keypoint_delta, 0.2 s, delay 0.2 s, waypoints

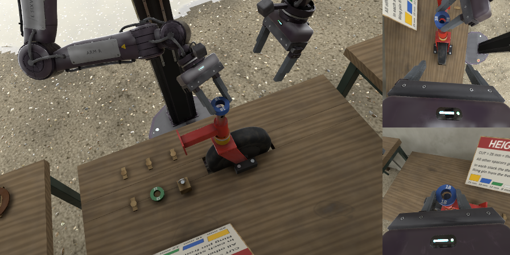R 0 555 413, 46 68 -57, -78 0 -63, 46. L 129 484 479, -32 94 -11, -33 0 95, 100. Base. Camera 1614, -11 84 53, 99 13 0

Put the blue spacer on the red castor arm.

R499538499495500497504501504 L500500500 B500500500
